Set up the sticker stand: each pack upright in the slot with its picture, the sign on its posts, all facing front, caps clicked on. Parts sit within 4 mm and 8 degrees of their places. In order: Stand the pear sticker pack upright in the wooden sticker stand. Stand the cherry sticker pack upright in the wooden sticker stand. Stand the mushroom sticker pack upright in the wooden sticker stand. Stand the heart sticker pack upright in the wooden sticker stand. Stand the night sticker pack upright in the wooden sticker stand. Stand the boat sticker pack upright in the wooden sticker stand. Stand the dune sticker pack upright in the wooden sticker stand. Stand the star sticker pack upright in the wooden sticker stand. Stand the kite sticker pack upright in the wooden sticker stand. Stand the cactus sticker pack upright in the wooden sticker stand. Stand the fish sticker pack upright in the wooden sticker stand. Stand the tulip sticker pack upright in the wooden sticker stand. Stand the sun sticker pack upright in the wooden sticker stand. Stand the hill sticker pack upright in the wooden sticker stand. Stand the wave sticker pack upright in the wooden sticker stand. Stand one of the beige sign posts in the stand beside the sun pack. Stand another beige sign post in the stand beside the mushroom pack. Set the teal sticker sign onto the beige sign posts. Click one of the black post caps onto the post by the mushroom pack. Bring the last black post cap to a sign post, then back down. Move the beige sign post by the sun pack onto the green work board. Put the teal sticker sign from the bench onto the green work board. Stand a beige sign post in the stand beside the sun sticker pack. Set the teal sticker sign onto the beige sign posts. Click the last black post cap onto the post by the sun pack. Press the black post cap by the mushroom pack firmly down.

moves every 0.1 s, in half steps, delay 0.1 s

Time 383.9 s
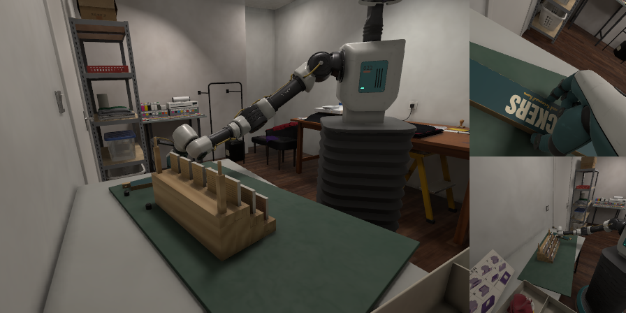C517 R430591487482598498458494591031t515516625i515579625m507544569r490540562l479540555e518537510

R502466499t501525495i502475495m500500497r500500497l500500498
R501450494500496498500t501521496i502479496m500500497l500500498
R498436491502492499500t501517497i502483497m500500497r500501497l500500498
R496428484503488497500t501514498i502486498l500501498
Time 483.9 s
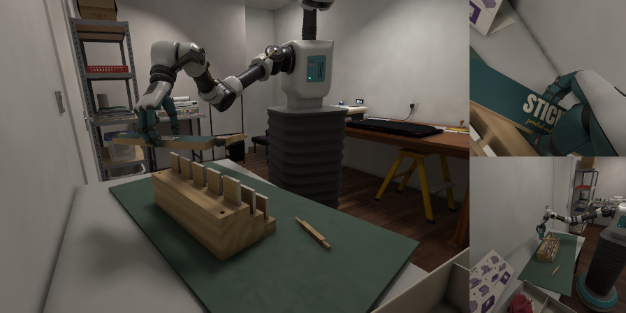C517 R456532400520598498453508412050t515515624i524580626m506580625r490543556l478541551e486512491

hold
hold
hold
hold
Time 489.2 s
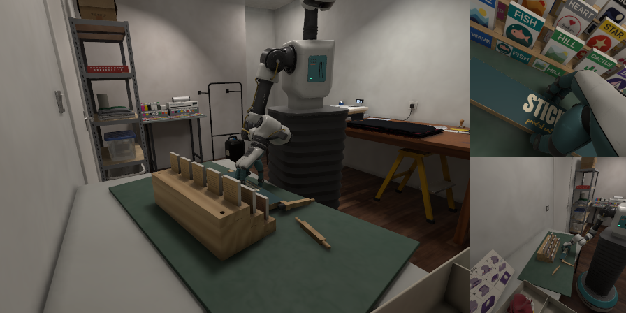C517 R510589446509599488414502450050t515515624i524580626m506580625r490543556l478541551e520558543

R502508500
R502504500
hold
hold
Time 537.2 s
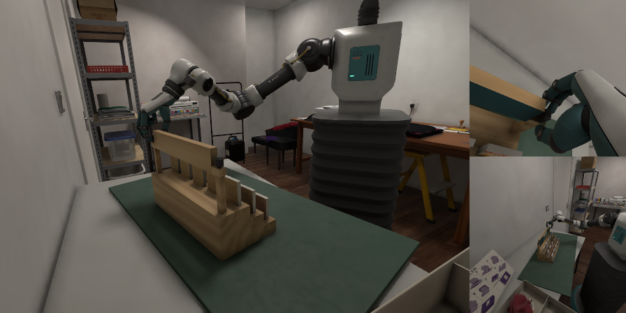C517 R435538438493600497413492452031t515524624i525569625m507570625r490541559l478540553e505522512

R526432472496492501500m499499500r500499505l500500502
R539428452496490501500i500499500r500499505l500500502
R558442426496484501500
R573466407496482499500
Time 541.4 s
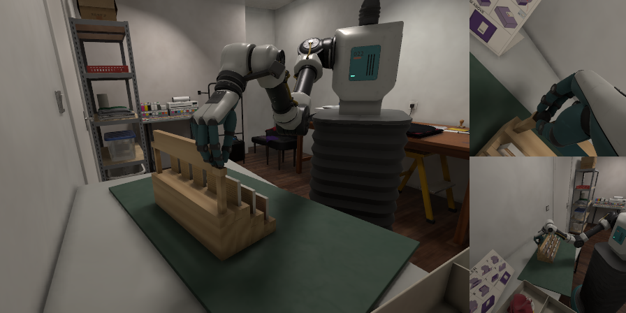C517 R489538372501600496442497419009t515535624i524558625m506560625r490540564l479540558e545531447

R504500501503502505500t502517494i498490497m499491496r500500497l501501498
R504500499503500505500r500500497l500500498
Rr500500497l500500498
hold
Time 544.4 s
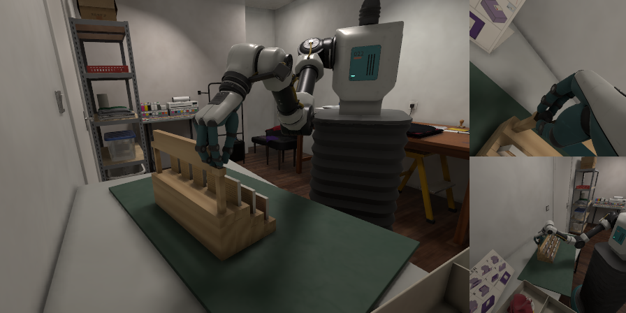C517 R489539372497600498434497425012t515533624i524558625m505562625r490543556l478542551e548531446

R504488501501500502500t500478500i500524500m500522500r500499504l500498504
R503474505500498502500t500470500i499529500m501528500r500498507l501498506
R499460512501494502500t500476500i500524500r500499506l500500504
R494452525503484505500l500500502
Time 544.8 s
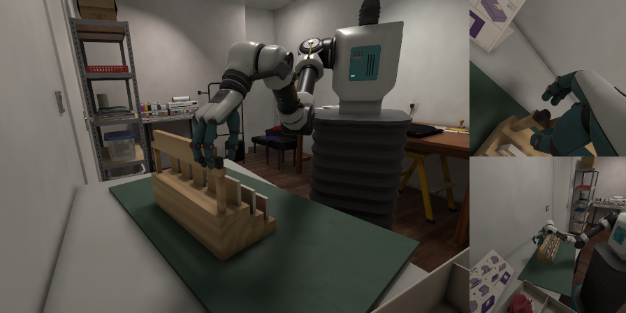C517 R489536372496600499435497424069t515505624i523588626m505590625r490540562l478540556e547530445

R485448542504474509500m501503500r500500502l500500502
R478454562507462512500r500500502
R473460580510450517500r500500502
R472468592514442518500r500500502l501500502
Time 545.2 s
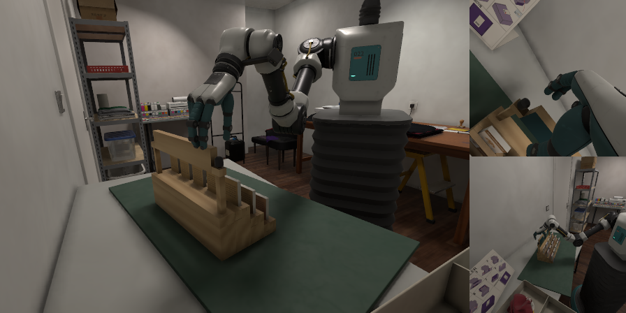C517 R484527383488599501455496411078t515501624i524593626m506593625r490540565l478540558e539531450

R473474598515438520500
R477478599517438521500
R479482598521440522500l500499501
R481484596523440522500
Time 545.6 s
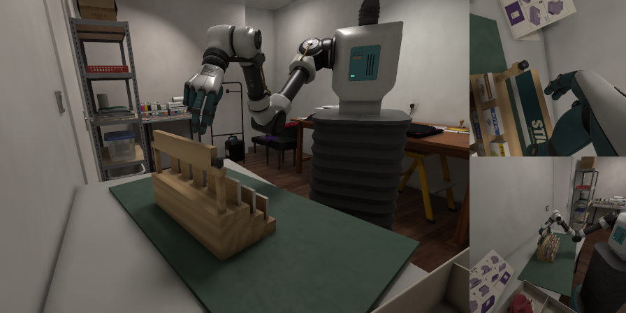C517 R478523402472596504495503400078t515501624i524593626m506593625r490540566l479539559e524532467

R481484596523442522500
R483484599523442522500
R483482597525442523500
R485482589526446521500
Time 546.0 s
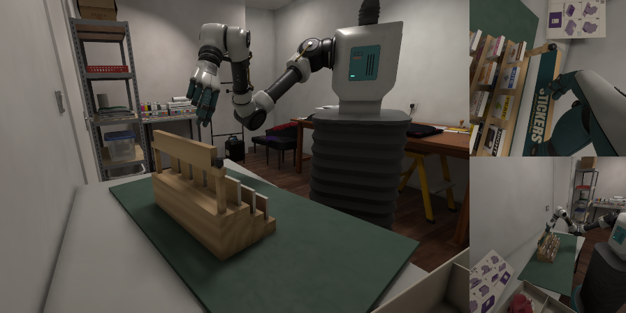C517 R474521420455589505531521407078t515501624i524593626m506593625r490540566l478539560e509527488

R486484577524454519500
R491486560521464516500
R494490538514476510500
R499492520509486504500
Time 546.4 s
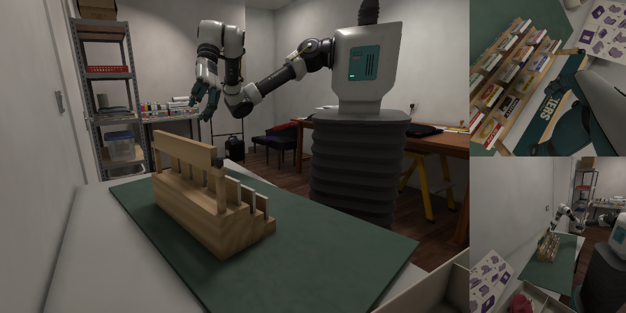C517 R471518433444583504550537422078t515501624i524593626m506593625r490540566l478539560e502519504

hold
R501496502
hold
hold
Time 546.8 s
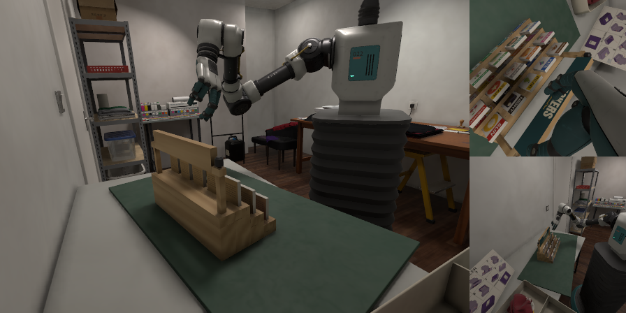C517 R470518434444583504552539424078t515501624i524593626m506593625r490540566l478539560e501517506

hold
hold
hold
hold
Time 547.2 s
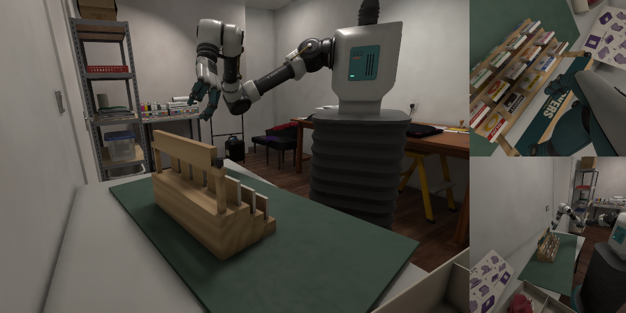C517 R470518434444583504552539424078t515501624i524593626m506593625r490540566l478539560e501517506

hold
hold
hold
hold
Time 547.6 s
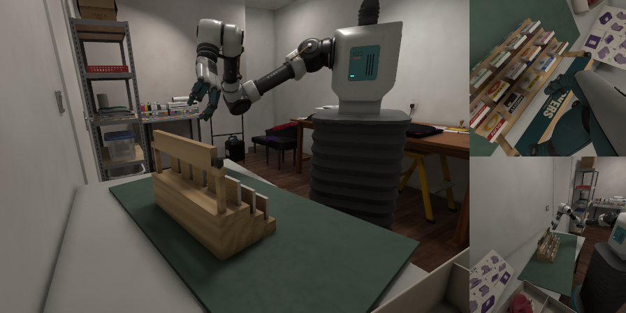C517 R470518434444583504552539424078t515501624i524593626m506593625r490540566l478539560e501517506

done
